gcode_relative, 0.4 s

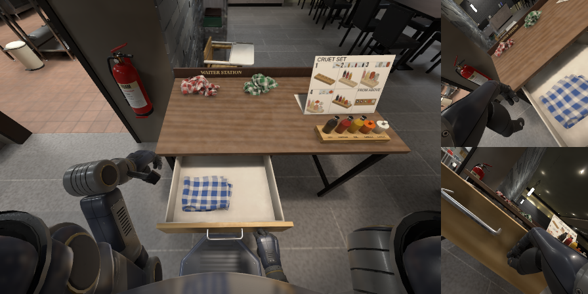R 191 -152 703, 57 6 -82, 82 9 57, 0, tips 15 38 125, 23 47 125, 5 45 124, -10 41 61, -21 40 55. L 348 229 953, 1 0 -100, -100 9 -1, 36, tips 15 -22 124, 24 -72 125, 7 -72 125, -10 -40 66, -21 -39 60. Base. Head 0 54. Camera 100 0 1453, 58 0 -81, 0 -100 0

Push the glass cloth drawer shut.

T1 G91 G1 X42.1 Y0.0 Z0.4 A0.1 B-3.4 C-0.8 S0.0
T1 M100 (thumb) 1.0 0.3 -0.8
T1 M100 (ring) 0.0 -1.0 0.3
T2 G91 G1 X0.9 Y0.1 Z-0.3 A0.0 B0.0 C0.0 S35.4
